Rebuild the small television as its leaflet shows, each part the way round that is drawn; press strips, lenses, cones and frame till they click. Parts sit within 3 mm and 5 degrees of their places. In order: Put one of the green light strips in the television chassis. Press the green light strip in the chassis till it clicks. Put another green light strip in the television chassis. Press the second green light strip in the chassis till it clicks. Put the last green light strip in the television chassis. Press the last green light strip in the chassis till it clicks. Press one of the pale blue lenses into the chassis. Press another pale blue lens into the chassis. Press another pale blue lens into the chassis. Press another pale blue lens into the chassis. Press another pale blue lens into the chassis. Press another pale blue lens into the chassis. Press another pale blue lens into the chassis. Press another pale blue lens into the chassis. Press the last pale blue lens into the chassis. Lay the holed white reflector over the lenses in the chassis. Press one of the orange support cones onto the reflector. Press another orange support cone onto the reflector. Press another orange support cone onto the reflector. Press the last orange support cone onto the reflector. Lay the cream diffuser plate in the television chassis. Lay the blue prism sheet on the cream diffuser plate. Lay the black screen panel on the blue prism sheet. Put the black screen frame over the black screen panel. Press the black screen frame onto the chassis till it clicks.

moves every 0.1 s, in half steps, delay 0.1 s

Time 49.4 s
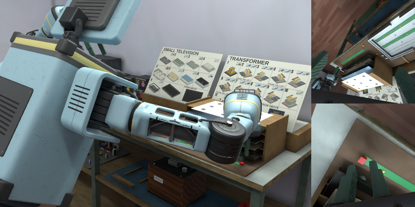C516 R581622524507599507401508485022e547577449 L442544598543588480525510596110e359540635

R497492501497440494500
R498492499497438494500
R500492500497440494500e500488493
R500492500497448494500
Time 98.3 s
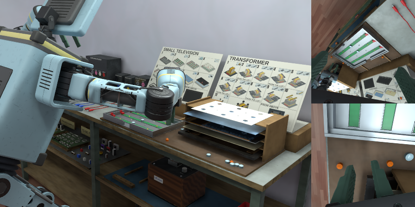C516 R520618590500600500542501591027e505573517 L398544666543588480525510596110e315539703

R579488393500496500500
R579494393500496500500
R578502390500496500500
R576510394500496500500
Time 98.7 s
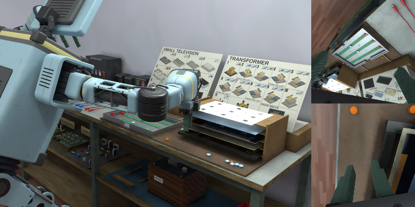C516 R539616563499600500538500592027e498568499 L398544666543588480525510596110e315539703

R569516401498496499500
R561518415
R545516438498498499500
R530512460
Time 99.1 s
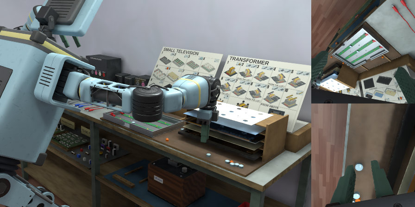C516 R552619546499600500537501593027e496567494 L398544666543588480525510596110e315539703

R514506480
hold
hold
hold
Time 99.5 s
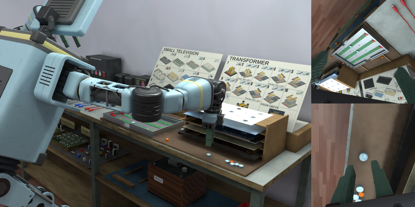C516 R554620543499600500536501593027e495567493 L398544666543588480525510596110e315539703

R502522501
R502542501
R500546500
R500540500
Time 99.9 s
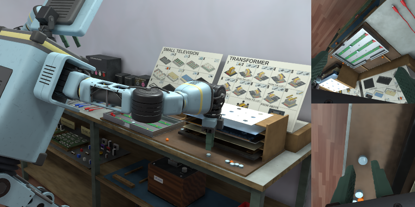C516 R554626543499600499536501593027e495568494 L398544666543588480525510596110e315539703

R500534500
R500526500
R498514499
hold
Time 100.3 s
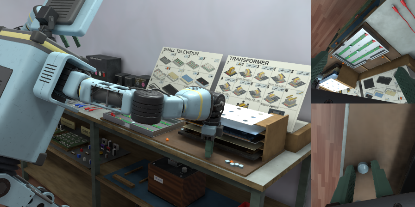C516 R554632543499600499536501593027e495569494 L398544666543588480525510596110e315539703

R500500500
R500500500502500501482
hold
R500500500500500500500
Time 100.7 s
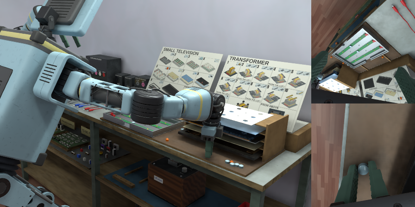C516 R554633543499600500536500593016e495569494 L398544666543588480525510596110e315539703

hold
hold
hold
R498478503
R489458510
